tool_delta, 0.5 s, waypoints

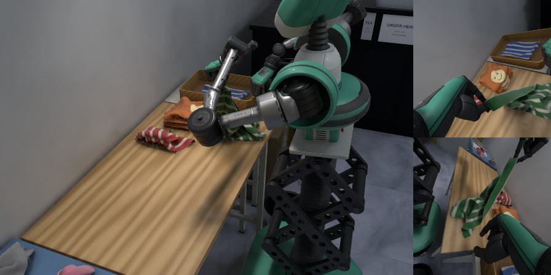R 221 865 1634, 0 100 0, -80 0 -60, 14, tips 15 27 125, 15 67 125, 6 44 74, -10 40 66, -21 39 60. L 33 704 1437, 0 100 1, 63 1 -78, 0, tips 15 -42 123, 16 -55 125, 7 -45 63, -11 -43 56, -22 -41 51. Base. Camera 978, -1 55 84, 100 3 0

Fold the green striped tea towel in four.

R500501501500500501501t500500500i500501500m500500500r500500499l500500500 L484510492500500501500t504470484i507532482m500500500r500500500l501500501 B500500500
